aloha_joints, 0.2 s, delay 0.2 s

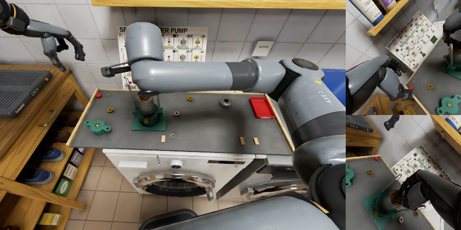R joints 70 46 -61 125 49 -94 79, 525 2 201, 0 -2 -100, 99 11 0, 9, tips 17 34 123, 25 62 124, 6 57 125, -14 43 57. L joints 102 84 -89 106 107 -52 8, 618 217 276, -1 0 -100, -82 58 1, 52, tips 17 -12 124, 27 -81 125, 6 -81 125, -13 -40 66. Torso joints 645. Base. Head -12 52. Camera 124 -16 543, 61 -13 -78, -21 -98 0
[1.773, 1.464, -1.553, 1.855, 1.864, -0.911, 0.134, 0.54, 0.017, -0.012, 0.124, 0.027, -0.081, 0.125, 0.006, -0.081, 0.125, -0.013, -0.040, 0.066, 1.230, 0.810, -1.065, 2.173, 0.858, -1.633, 1.385, 0.10, 0.017, 0.034, 0.123, 0.025, 0.062, 0.124, 0.006, 0.057, 0.125, -0.014, 0.043, 0.057, 0.645, 0.000, 0.000, 0.000, -0.210, 0.900]

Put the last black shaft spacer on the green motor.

[1.773, 1.464, -1.553, 1.855, 1.864, -0.911, 0.134, 0.55, 0.017, -0.012, 0.124, 0.027, -0.080, 0.125, 0.006, -0.081, 0.125, -0.013, -0.040, 0.066, 1.223, 0.809, -1.070, 2.171, 0.853, -1.628, 1.384, 0.00, 0.017, 0.043, 0.120, 0.025, 0.056, 0.122, 0.006, 0.051, 0.123, -0.013, 0.043, 0.057, 0.645, 0.000, 0.000, 0.000, -0.211, 0.900]
